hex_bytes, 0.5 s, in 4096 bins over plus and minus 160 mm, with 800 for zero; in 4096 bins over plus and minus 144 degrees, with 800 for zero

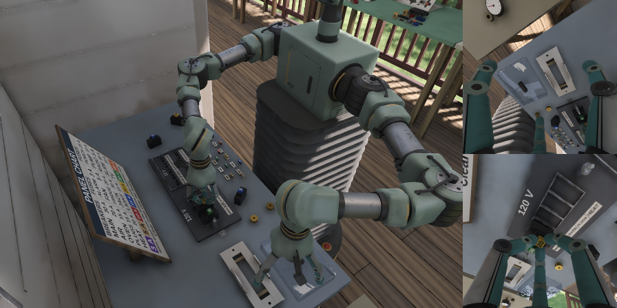R -96 811 633, 1 99 -11, 85 5 52, 15, tips 0 -13 146, 14 9 146, -14 8 146. L 126 702 354, 0 100 0, -85 0 -52, 142, tips 0 82 147, 71 -41 147, -71 -41 147. Base. Camera 901, 0 69 72, 100 1 0

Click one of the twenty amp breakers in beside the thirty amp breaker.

7F081684F7EF820800FF78007F48098008008008008008007FF802800800800800000800800800800800800800800800800800800
